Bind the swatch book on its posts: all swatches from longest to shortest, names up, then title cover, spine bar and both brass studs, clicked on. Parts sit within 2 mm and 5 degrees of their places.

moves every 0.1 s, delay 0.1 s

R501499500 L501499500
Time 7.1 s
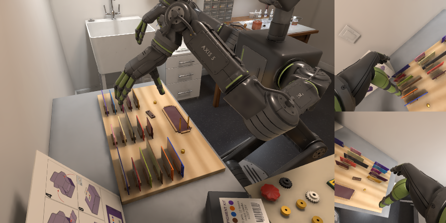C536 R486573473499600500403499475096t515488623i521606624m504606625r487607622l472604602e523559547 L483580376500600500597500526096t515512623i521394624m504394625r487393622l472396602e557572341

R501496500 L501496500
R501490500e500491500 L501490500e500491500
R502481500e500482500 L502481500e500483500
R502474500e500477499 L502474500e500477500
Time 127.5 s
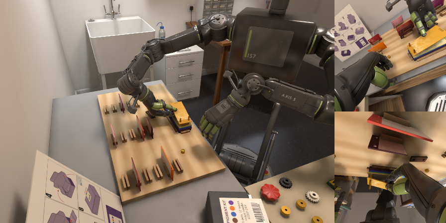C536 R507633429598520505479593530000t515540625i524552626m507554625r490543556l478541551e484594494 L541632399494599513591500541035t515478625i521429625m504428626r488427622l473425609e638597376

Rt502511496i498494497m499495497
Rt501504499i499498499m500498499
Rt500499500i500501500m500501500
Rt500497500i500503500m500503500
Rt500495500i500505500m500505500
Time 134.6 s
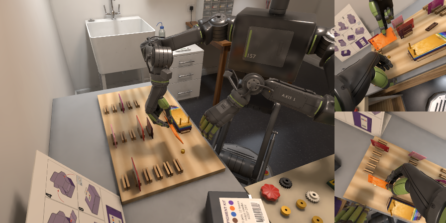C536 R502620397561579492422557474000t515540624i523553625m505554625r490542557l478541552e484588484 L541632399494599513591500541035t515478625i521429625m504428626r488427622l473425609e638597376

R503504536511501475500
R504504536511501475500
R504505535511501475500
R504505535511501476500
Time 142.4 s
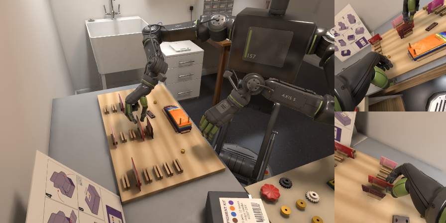C536 R472635417507595469407495464013t515533624i524561625m507561625r490540566l479539560e483583518 L541632399494599513591500541035t515478625i521429625m504428626r488427622l473425609e638597376

hold
Rt500505500i500495500m500494500
Rt500505500i500495500m500494500
Rt500505500i500495500m500494500
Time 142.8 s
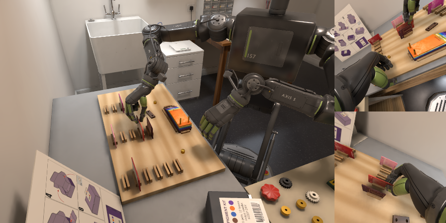C536 R472635417507595469407495464002t515538625i524555626m507555626r490540566l479539560e483583518 L541632399494599513591500541035t515478625i521429625m504428626r488427622l473425609e638597376

Rt500502500m500499500
Rt500506498i499498499m499497498r500500499l500500499
Rt501512495i498497497m499495496r500500497l500500497
Rt501516494i498495497m499493496l501500497
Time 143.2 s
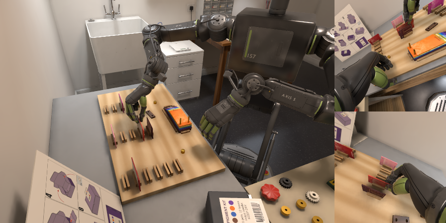C536 R472635418507595469407495464000t515539625i524553625m506553626r490540565l479539559e483583518 L541632399494599513591500541035t515478625i521429625m504428626r488427622l473425609e638597376

Rt502514494r500500497
Ri499493498m499492497r500500497l501501497
hold
R501497500r500500497
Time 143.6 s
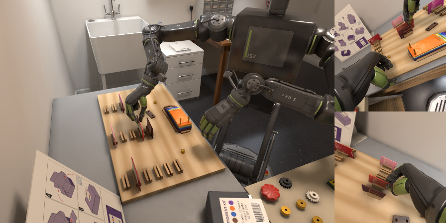C536 R472635417507595469407495464000t515540624i524553625m506553626r490540561l479540555e483583518 L541632399494599513591500541035t515478625i521429625m504428626r488427622l473425609e638597376

R501493501t501514495m500493496r500500497l500500498
R501486501
R502472501r500501497l500500498
R502462500500500499500
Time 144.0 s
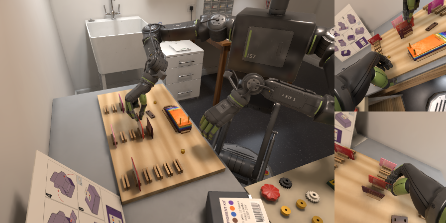C536 R472630418507595469407495465000t515539624i524553625m506552625r490540558l479540553e483581519 L541632399494599513591500541035t515478625i521429625m504428626r488427622l473425609e638597376

R505461501502500495500
R508468503505501490500r499501499l500501499
R512482504508501483500
R515494504510501478500
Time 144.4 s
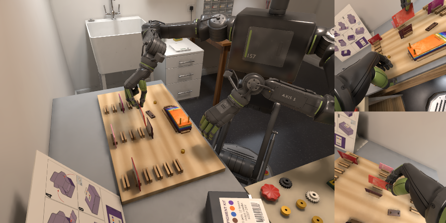C536 R475617419521594475407511466000t515539624i524553625m506552625r490542557l479541552e482579517 L541632399494599513591500541035t515478625i521429625m504428626r488427622l473425609e638597376

R517500505510501475500r500502499l500501499
R518501506510501475500
R519501507511501475500
R519502506511501474500
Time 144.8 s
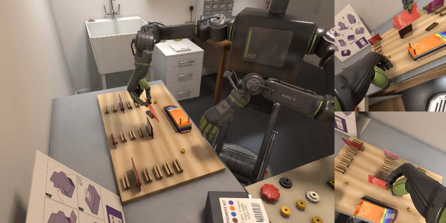C536 R484617422554583488418549472000t515539624i524553625m506552625r490543556l478542551e481580511 L541632399494599513591500541035t515478625i521429625m504428626r488427622l473425609e638597376

R519503506511501474500
R519503506511501475500
R519503506511501475500
R519504507511501475500
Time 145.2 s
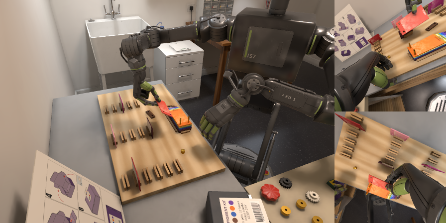C536 R492618425582558499443580484000t515539624i524553625m506552625r490543556l478542551e481584505 L541632399494599513591500541035t515478625i521429625m504428626r488427622l473425609e638597376

R520506507511501475500
R521508507510501476500
R521515507509501479500
R521520507507501483500
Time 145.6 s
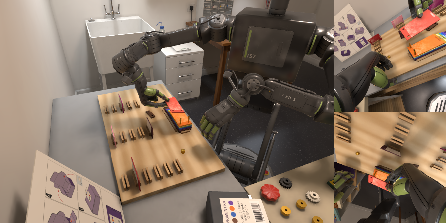C536 R501622428597526504474597498000t515539624i524553625m506552625r490543556l478542551e482589501 L541632399494599513591500541035t515478625i521429625m504428626r488427622l473425609e638597376

R518518506505500488500
R513512504503500492500
R507506502
hold
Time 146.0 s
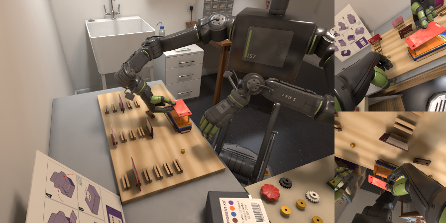C536 R507627429599512505487599503000t515539624i524553625m506552625r490543556l478542551e484593501 L541632399494599513591500541035t515478625i521429625m504428626r488427622l473425609e638597376

hold
hold
R500502501502500501500
R500505501
R501506500501500501500
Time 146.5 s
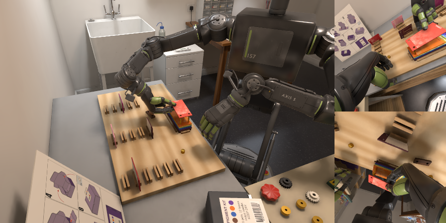C536 R506629430599513505486599505000t515539624i524553625m506552625r490543556l478542551e484593501 L541632399494599513591500541035t515478625i521429625m504428626r488427622l473425609e638597376

R502506500501500501500
R502505500503500502500
R502504500506500503500
R502501500507501504500
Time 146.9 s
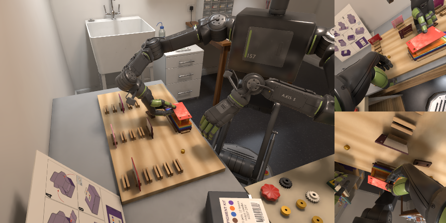C536 R507632430599516506484598509000t515540624i524553625m506553625r490543556l478542551e484594499 L541632399494599513591500541035t515478625i521429625m504428626r488427622l473425609e638597376

R501499500507501505500
R501498501
R501498501502500501500
hold
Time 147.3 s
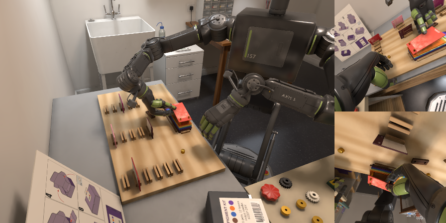C536 R507632429598519506480597516000t515540624i524553625m506553625r490543556l478542551e484594498 L541632399494599513591500541035t515478625i521429625m504428626r488427622l473425609e638597376

hold
R502499500502499502500
R503500500503498504500e499496494
R503500500502499504500
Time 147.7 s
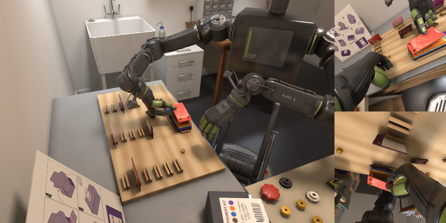C536 R507632429597522508477596518000t515540624i524553625m506553625r490543556l478542551e484593497 L541632399494599513591500541035t515478625i521429625m504428626r488427622l473425609e638597376

R501499500501500502500
hold
hold
Rt501511497i499495498m500495498
Rt500504499i500498499m500498499
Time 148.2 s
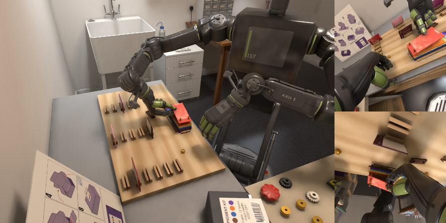C536 R507632429597523508475595519000t515540624i524553625m506553625r490543556l478542551e483592496 L541632399494599513591500541035t515478625i521429625m504428626r488427622l473425609e638597376

R502499501t500499500i500501500m500501500
Rt500497500i500503500m500503500
Rt500495500i500505500m500505500
Rt500494500i500507500m500507500r500498504l500499504
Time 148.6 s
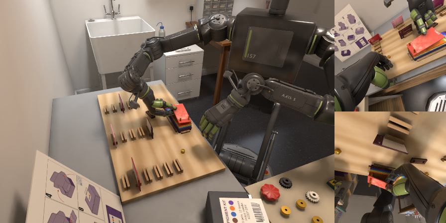C536 R507632429597523508476595519003t515537624i524555625m507555626r490543556l478542551e483592496 L541632399494599513591500541035t515478625i521429625m504428626r488427622l473425609e638597376

Rt500496500i500505500r500499503l500499503
Rm500503500r500498507l501498506
Rr500499504l500500503
Rr500500504l500500503
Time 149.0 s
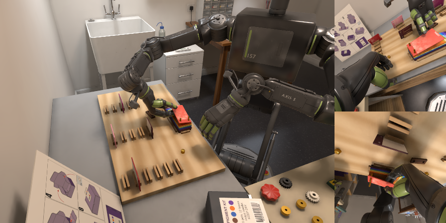C536 R507632429597523508476595519013t515533624i524560625m507560625r490541561l478540555e483592496 L541632399494599513591500541035t515478625i521429625m504428626r488427622l473425609e638597376

Rr500500502l500500502
R500499502m499501500r500500502
R498499504
R495499508499500502500r500500502l501500501
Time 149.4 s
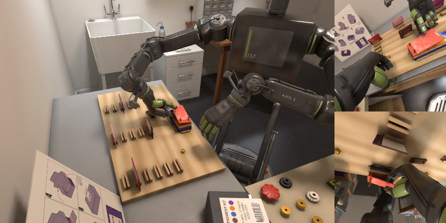C536 R506632430597523508475595519013t515532624i524560625m506561625r490541564l478540558e483592497 L541632399494599513591500541035t515478625i521429625m504428626r488427622l473425609e638597376

R492498512499500503500r500499501
R488497516498500505500r500499501
R486496517498500507500m501499500l500499501
R485492513496500512500
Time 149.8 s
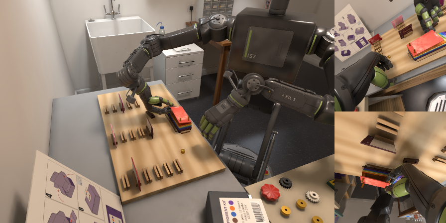C536 R501632436595530507469593517014t515532624i524561625m506561625r490540566l479540559e482589504 L541632399494599513591500541035t515478625i521429625m504428626r488427622l473425609e638597376

R485487508494500516500
R487481503492500521500
R490478498491500523500
R491479489490499523500
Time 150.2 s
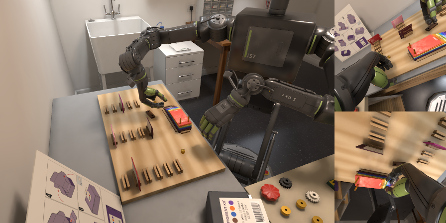C536 R494626437582557502443582507013t515532624i524561625m507561625r490540566l479539560e482583511 L541632399494599513591500541035t515478625i521429625m504428626r488427622l473425609e638597376

R491483478490498522500
R491490464490496520500
R490496452490495518500
R490499445490495518500
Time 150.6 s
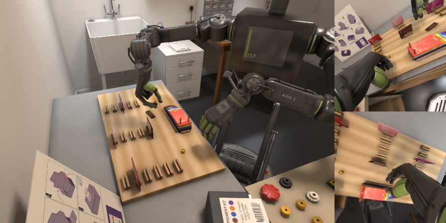C536 R489622423562578495422562493013t515532624i524561625m507560625r490540566l479539560e481583503 L541632399494599513591500541035t515478625i521429625m504428626r488427622l473425609e638597376

R490500443490495518500e502504460
R490501443490495517500
R489501443490495517500
R489501443490495517500
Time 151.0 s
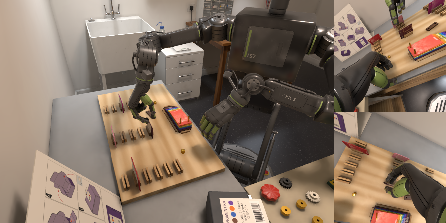C536 R483623398541590487410538479013t515532624i524561625m507560625r490540566l479539560e483585486 L541632399494599513591500541035t515478625i521429625m504428626r488427622l473425609e638597376

R489501444490495518500
R490503445490495517500
R491505448490495516500
R492510457491496515500e512504474
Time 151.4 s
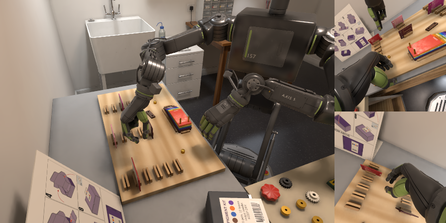C536 R477624374520595477406512468013t515532624i524561625m507560625r490540566l479539560e488587470 L541632399494599513591500541035t515478625i521429625m504428626r488427622l473425609e638597376

R494513467493497512500
R496512479495498508500
R499509489497499505500
R500505496
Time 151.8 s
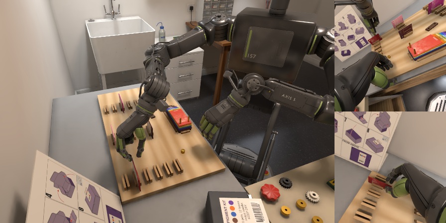C536 R475629363509595470407497464013t515532624i524561625m507560625r490540566l479539560e492589464 L541632399494599513591500541035t515478625i521429625m504428626r488427622l473425609e638597376

hold
hold
hold
R500505501
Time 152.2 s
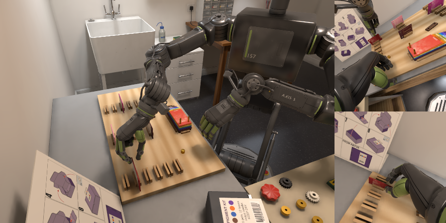C536 R475630362508595470407497464013t515532624i524561625m507560625r490540566l479539560e492589464 L541632399494599513591500541035t515478625i521429625m504428626r488427622l473425609e638597376

R500510501499500501500
R501511501
R501509501
R501505501
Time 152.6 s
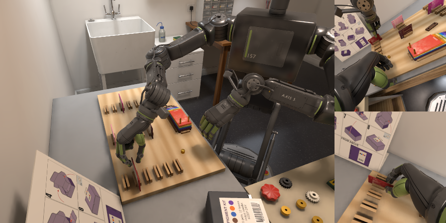C536 R474635362508595469407496464013t515532624i524561625m507560625r490540566l479539560e492592465 L541632399494599513591500541035t515478625i521429625m504428626r488427622l473425609e638597376

hold
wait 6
Rt500505500i500496500m500495500
hold
Rt500505500i500495500m500495500
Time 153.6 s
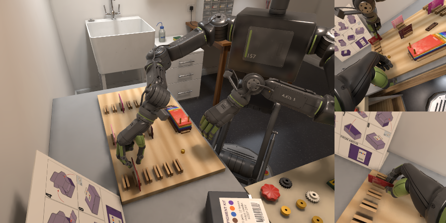C536 R474635362508595469407496464009t515534624i524559625m507558626r490540566l479539560e492592465 L541632399494599513591500541035t515478625i521429625m504428626r488427622l473425609e638597376

Rt500505500i500495500m500494500
Rt500504500i500495500m500495500
Ri500495500m500499500
Rt500505498i499499499m499498498
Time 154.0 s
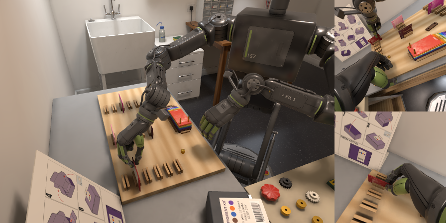C536 R474635363508595469407496464000t515538625i524554626m507553626r490540566l479539560e492592465 L541632399494599513591500541035t515478625i521429625m504428626r488427622l473425609e638597376

Rt501511496i498497498m499495497r500500497l501501498
Rt502515494i498495497m499492496
Rr500500497l501500497
Ri499493497r500500497l500500497
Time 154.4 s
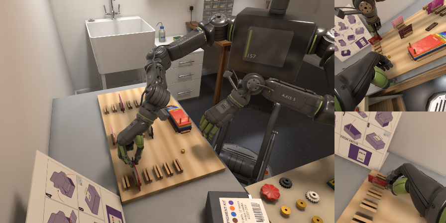C536 R474635362508595469407496464000t515540624i523554625m506553625r490540563l479540558e492592465 L541632399494599513591500541035t515478625i521429625m504428626r488427622l473425609e638597376

Rr500500497
Rt501513495r500500497l500500498
Ri498494498r500500497l500501498
R501496500
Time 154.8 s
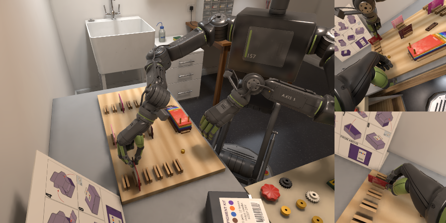C536 R474635363508595469407496464000t515540624i524553625m506553625r490540560l479540555e492592465 L541632399494599513591500541035t515478625i521429625m504428626r488427622l473425609e638597376

R501492501r500501498l500501498
R501482501
R501470501r500501498l500501498
R503464505501501497500
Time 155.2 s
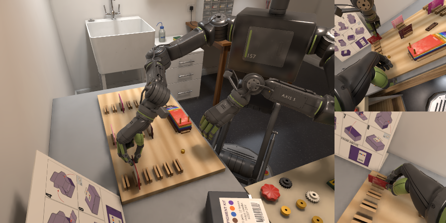C536 R474630363508595469407496464000t515540624i523553625m506553625r490541558l478541553e491589465 L541632399494599513591500541035t515478625i521429625m504428626r488427622l473425609e638597376

R507466513503501492500
R511476523506500487500r499501499
R515488533509501481500e491490515
R517498540510501476500
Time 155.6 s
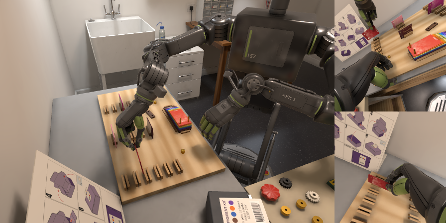C536 R478619370521594474407511466000t515540624i523553625m506553625r490541556l478542551e488585469 L541632399494599513591500541035t515478625i521429625m504428626r488427622l473425609e638596376

R518501542511501475500r500502500
R519502543511501475500
R520502543511501474500
R520503542511501474500
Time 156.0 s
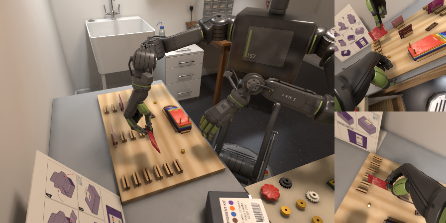C536 R486619388553584487417548472000t515540624i523554625m506553625r490543556l478542551e485585478 L541632399494599513591500541035t515478625i521429625m504428626r488427622l473425609e638597376

R520504543512501474500
R520504543512501474500
R520504543511500474500
R520505542511500475500e498506524
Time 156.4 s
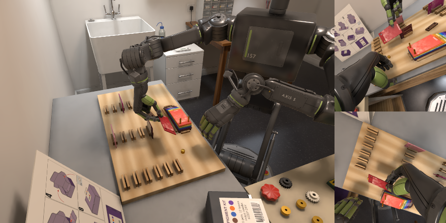C536 R495620406580560498441579483000t515540624i523554625m506553625r490543556l478542551e483589488 L541632399494599513591500541035t515478625i521429625m504428626r488427622l473425609e638597376

R520506542511501475500
R519509539510501476500
R516515533509501478500
R513516525508501483500
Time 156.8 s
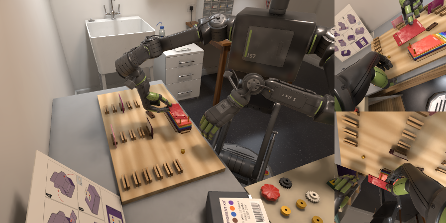C536 R504622423596528504472596497000t515540624i523554625m506553625r490543556l478542551e483592499 L541632399494599513591500541035t515478625i521429625m504428626r488427622l473425609e638596376

R509514517506500488500
R506508510503500493500
hold
hold
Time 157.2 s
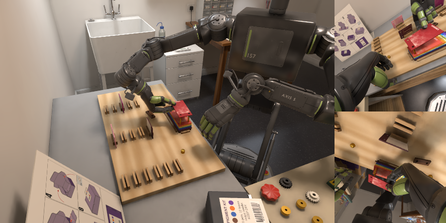C536 R507627430599512504487599504000t515540624i523554625m506553625r490543556l478542551e484594501 L541632399494599513591500541035t515478625i521429625m504428626r488427622l473425609e638597376

hold
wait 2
R501501501
hold
Rt500513496
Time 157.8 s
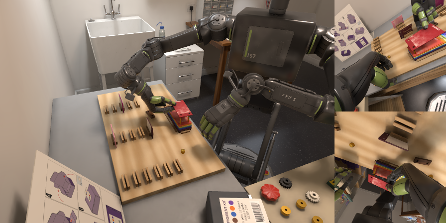C536 R507628430599513504487599504000t515540624i523554625m506553625r490543556l478542551e484595501 L541632399494599513591500541035t515478625i521429625m504428626r488427622l473425609e638596376

hold
hold
R501501500501500501500
R501503500503499502500
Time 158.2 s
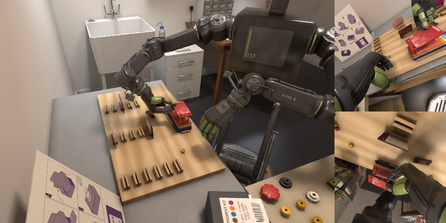C536 R507628430599513504487599504000t514540624i523554625m506553625r490543556l478542551e484595501 L541632399494599513591500541035t515478625i521429625m504428626r488427622l473425609e638596376

R501505500502499502500
R501506499501500502500
R501504500504500503500
R502502500507500504500
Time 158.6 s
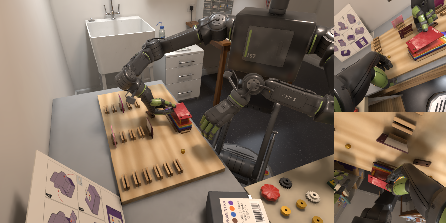C536 R506631430599515506484598507000t515540624i523554625m506553625r490543556l478542551e484595499 L541632399494599513591500541035t515478625i521429625m504428626r488427622l473425609e638596376

R502499499508500504500
R502498499508500504500
hold
hold
